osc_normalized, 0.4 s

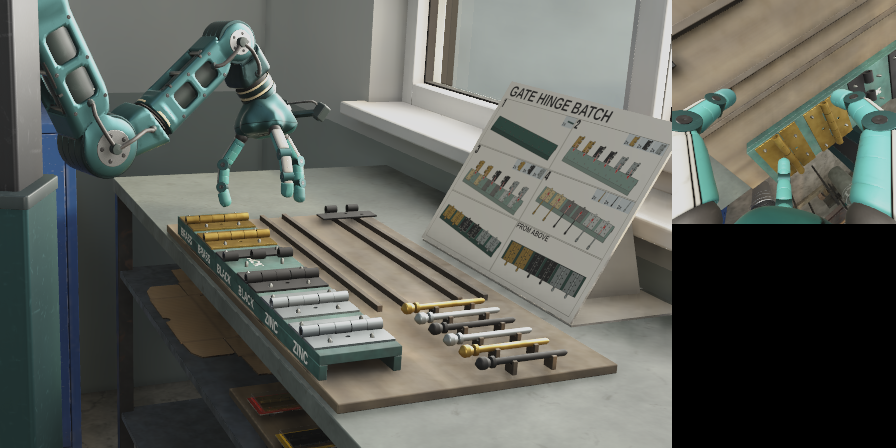R 325 -332 91, -31 -15 -94, -81 56 18, 124, tips 0 -69 152, 59 34 153, -63 36 153. Base. Camera -1248 -491 476, 96 3 -26, 5 -100 5

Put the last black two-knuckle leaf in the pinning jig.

[0.410, -0.418, -0.019, 0.000, 0.000, 0.000, -0.65, 0.000, 0.000, 0.000, 0.000, 0.000, 0.000, 0.007, -0.004, 0.000, 0.000, 0.000, 0.000]
